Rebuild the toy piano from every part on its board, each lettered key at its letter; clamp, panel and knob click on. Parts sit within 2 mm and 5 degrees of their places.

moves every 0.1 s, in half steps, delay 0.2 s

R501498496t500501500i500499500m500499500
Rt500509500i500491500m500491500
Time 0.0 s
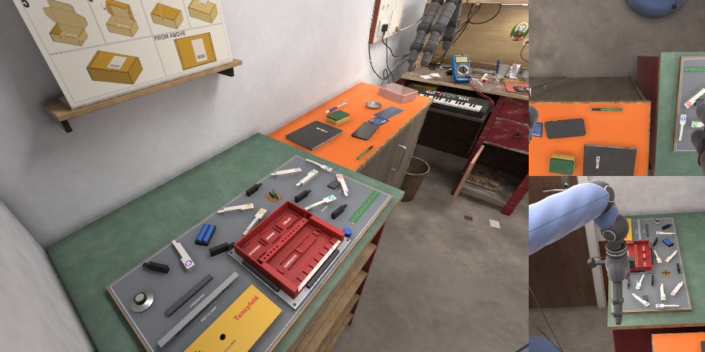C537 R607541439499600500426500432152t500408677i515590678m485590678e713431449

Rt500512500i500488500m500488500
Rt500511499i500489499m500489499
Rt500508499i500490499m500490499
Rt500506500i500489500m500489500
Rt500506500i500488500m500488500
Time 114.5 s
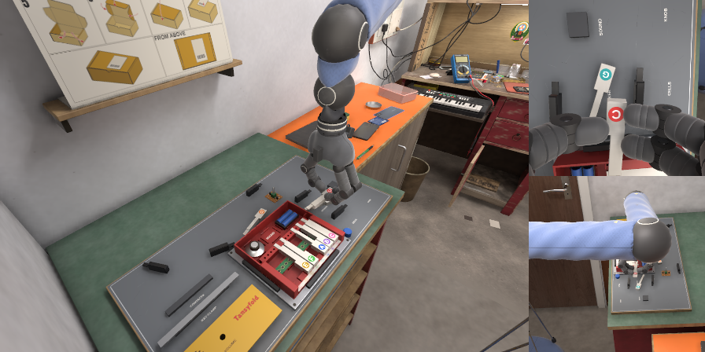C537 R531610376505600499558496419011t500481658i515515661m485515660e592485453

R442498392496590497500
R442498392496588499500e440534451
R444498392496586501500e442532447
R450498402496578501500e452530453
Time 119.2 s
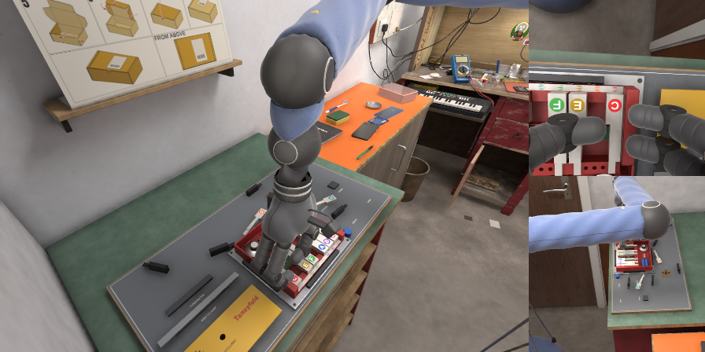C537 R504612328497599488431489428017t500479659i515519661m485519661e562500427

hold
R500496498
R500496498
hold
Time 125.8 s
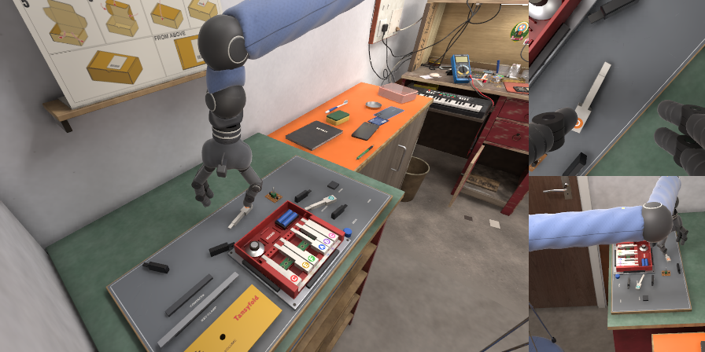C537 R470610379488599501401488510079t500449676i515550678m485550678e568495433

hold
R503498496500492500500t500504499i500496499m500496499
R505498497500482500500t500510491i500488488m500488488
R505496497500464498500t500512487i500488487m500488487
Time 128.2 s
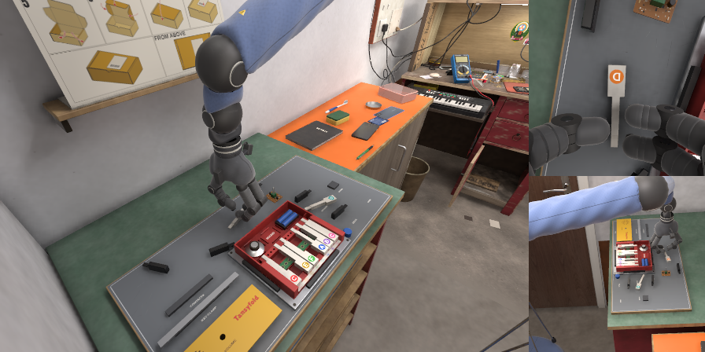C537 R476617373500600500585500447012t500482658i515516660m485517660e559477420

hold
R501498496
hold
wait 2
R500500498
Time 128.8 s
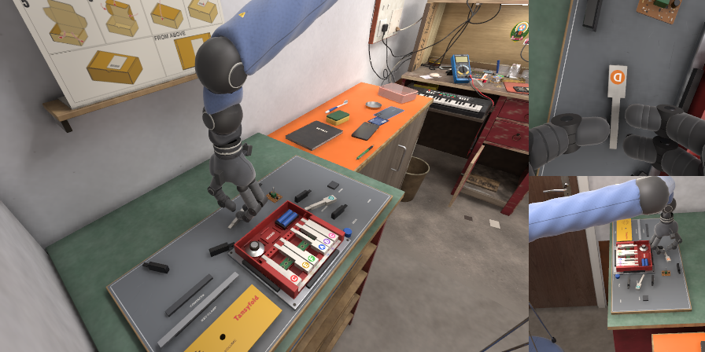C537 R476617373500600500586500449012t500482658i515516660m485517660e559480422

R498506498
R499512496
R499514496
R500514498
R500512498
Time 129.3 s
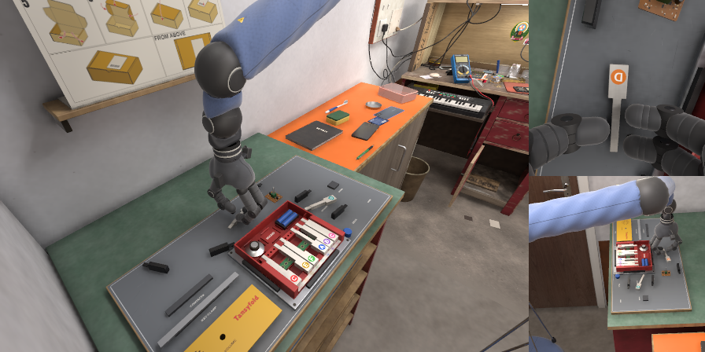C537 R476620373500600500586500449012t500482658i515516660m485517660e559481421

R502508498
R502504498
hold
hold
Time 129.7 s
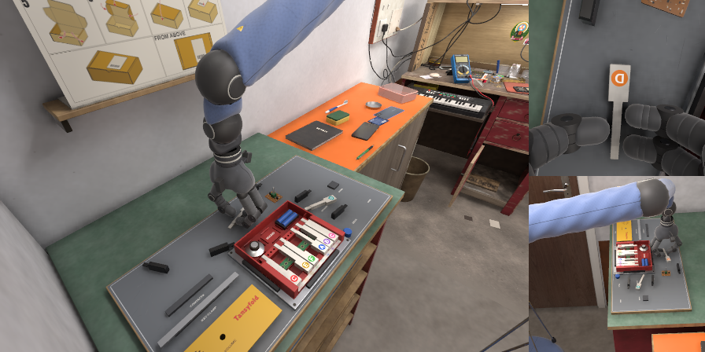C537 R475622373500600500586500449012t500482658i515516660m485517660e558483421

hold
Rt500505500i500495500m500495500
hold
Rt500505500i500495500m500495500
Rt500504500i500495500m500495500
Rt500503500i500495500m500495500
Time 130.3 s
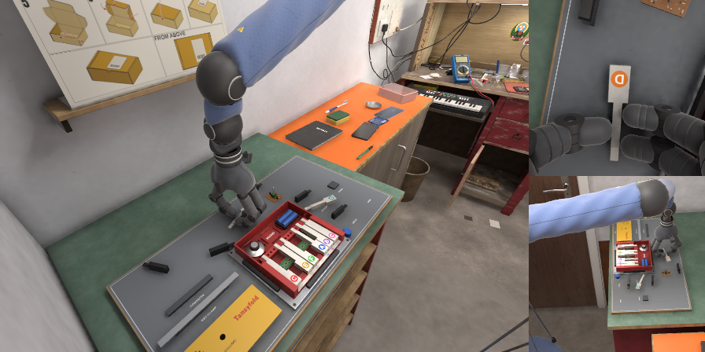C537 R476623373500600500586500449005t500485658i515513660m485513660e558483421

Rt500499500i500499500m500499500
Rt500501498i500498498m500499498
Rt500502498m500498498
R501492496t500504498i500497499
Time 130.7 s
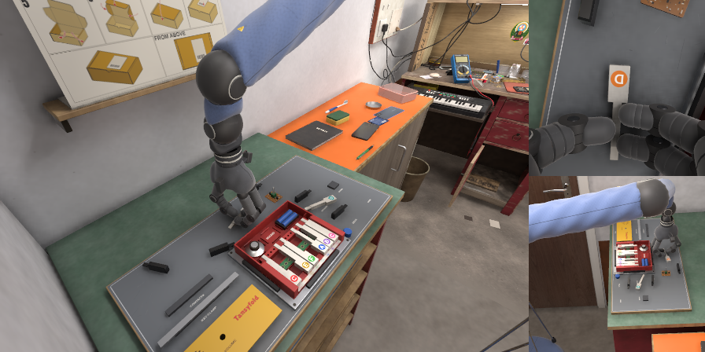C537 R476622373500600500586500449001t500487659i515511661m485511661e558483421

R503482494500504500500
R510464488500516500500i500497499
R518446479500530500500m500497499
R527444464498548498500e510486510
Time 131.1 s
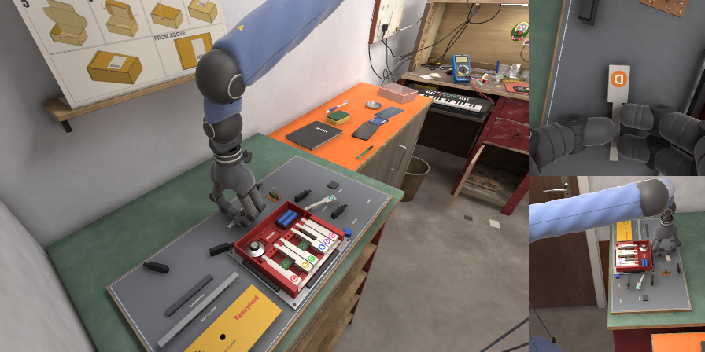C537 R476621373500600500585500448001t500487659i515511661m485511660e559483421

R535458449498568498500e506504509
R545476441498582498500e508520514
R545490439496584497500e506530513
R545498441496584497500
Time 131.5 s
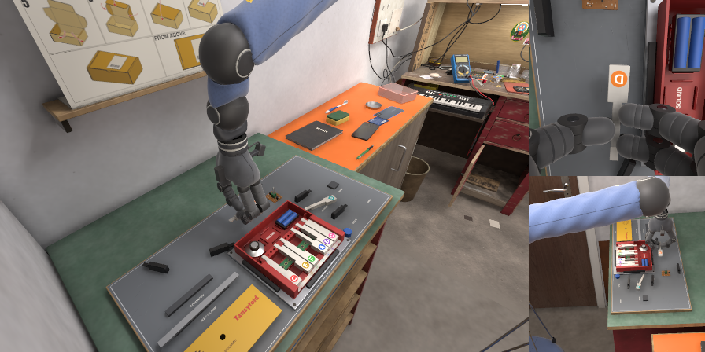C537 R481612366500600499563499422001t500487659i515510661m485511660e561480424

R543498441496584497500
R545498439496584499500
R545496441496584501500e506532511
R545498441498582502500e500528502
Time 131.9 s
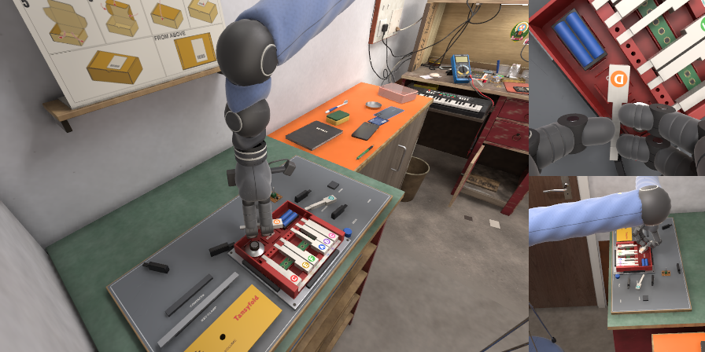C537 R490611354500600496506496400001t500487659i515510661m485511660e563486427

R540502444498574500500e496530499
R535510453498562500500e494530497
R524510470498542500500
R513510484498522500500
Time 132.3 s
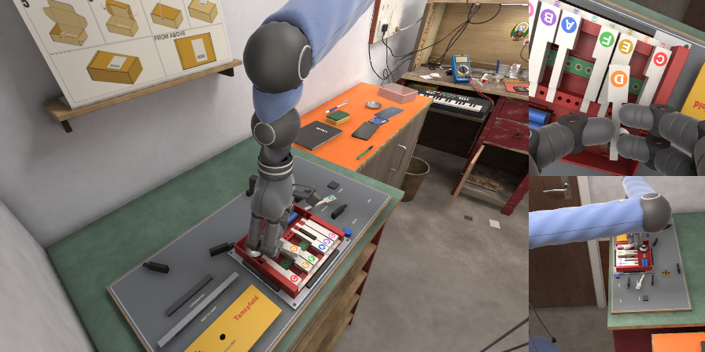C537 R499611342496600495449494414001t500487659i515510661m485511660e563492428

R507506493498508500500
R503502496
R501500496500502500500
hold
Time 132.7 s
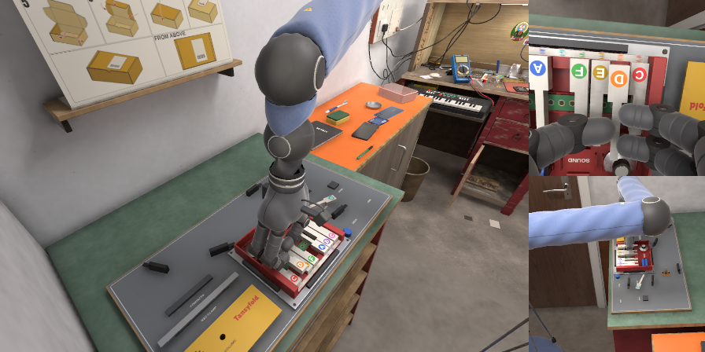C537 R502613338495600495433493426001t500487659i515510661m485511660e562496428

hold
hold
hold
hold
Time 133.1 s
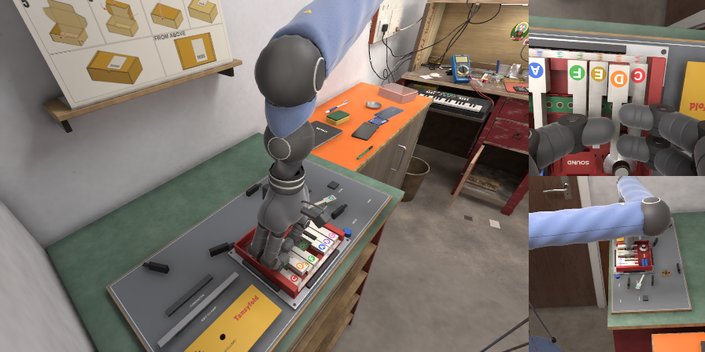C537 R502614338495600495432493427001t500487659i515510661m485511660e562496427

R503498496
R503502496
R503504496498500500500
R503506496
R502506498
R501508496
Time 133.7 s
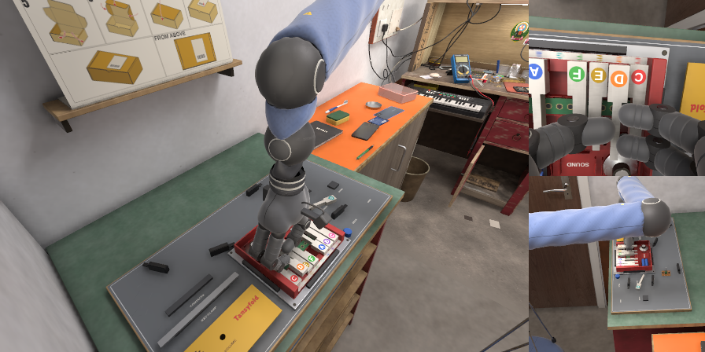C537 R502615337495600494432492427001t500487659i515511661m485511660e562497428

R501508496
R501508496
R502504498
hold
